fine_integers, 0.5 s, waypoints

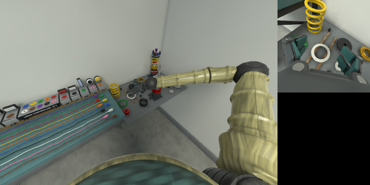R 753 -78 812, 55 54 -64, 70 -71 1, 100. Base. Camera 132 -17 1342, 73 -14 -67, -19 -98 0
75260,-7755,81204,-23912,-9926,-11284,10049,0,0,0

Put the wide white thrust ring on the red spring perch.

77188,-6069,75889,-23914,-9924,-11284,10050,16,1,1
